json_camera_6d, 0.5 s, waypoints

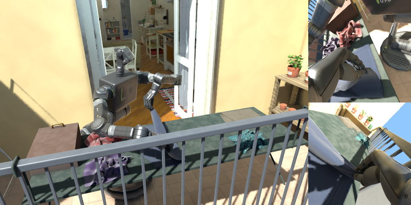R 77 262 1254, 32 80 51, 85 -48 21, 1, tips 16 35 124, 21 51 126, 3 49 126, -12 47 122, -28 49 109. L -27 30 1607, 17 87 47, 90 -33 29, 1, tips 14 -40 124, 22 -54 126, 5 -57 125, -13 -50 122, -27 -51 110. Base. Camera 1623, -4 -91 -42
{"right": {"position": [0.077, 0.262, 1.254], "rotation": [-0.411, -0.366, 0.835, 0.854, -0.476, 0.212], "gripper": 0.001, "thumb": [0.016, 0.035, 0.124], "index": [0.021, 0.051, 0.126], "middle": [0.003, 0.049, 0.126], "ring": [-0.012, 0.047, 0.122], "little": [-0.028, 0.049, 0.109]}, "left": {"position": [-0.027, 0.030, 1.607], "rotation": [-0.409, -0.374, 0.832, 0.897, -0.334, 0.291], "gripper": 0.001, "thumb": [0.014, -0.040, 0.124], "index": [0.022, -0.054, 0.126], "middle": [0.005, -0.057, 0.125], "ring": [-0.013, -0.050, 0.122], "little": [-0.027, -0.051, 0.110]}, "base": [0.000, 0.000, 0.000]}

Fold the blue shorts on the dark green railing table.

{"right": {"position": [0.078, 0.262, 1.254], "rotation": [-0.412, -0.368, 0.833, 0.857, -0.467, 0.218], "gripper": 0.000, "thumb": [0.019, 0.070, 0.107], "index": [0.019, 0.029, 0.115], "middle": [0.005, 0.039, 0.120], "ring": [-0.012, 0.047, 0.122], "little": [-0.028, 0.049, 0.109]}, "left": {"position": [-0.026, 0.029, 1.607], "rotation": [-0.409, -0.372, 0.833, 0.898, -0.328, 0.295], "gripper": 0.000, "thumb": [0.020, -0.076, 0.105], "index": [0.019, -0.035, 0.117], "middle": [0.005, -0.046, 0.120], "ring": [-0.013, -0.049, 0.121], "little": [-0.027, -0.051, 0.110]}, "base": [-0.001, -0.001, 0.000]}
